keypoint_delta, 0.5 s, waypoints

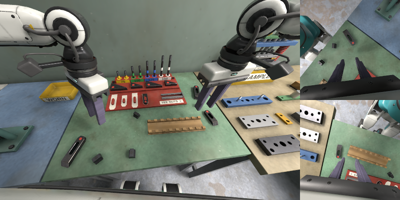R 207 295 241, 0 100 0, -97 0 -25, 42. L -189 304 195, -13 98 -16, -80 0 60, 44. Base. Head 3 48. Camera 392, 0 74 67, 100 0 0

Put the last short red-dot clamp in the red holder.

R500500500500500500500500500 L460498461499498467516498496 B500500500 E499500
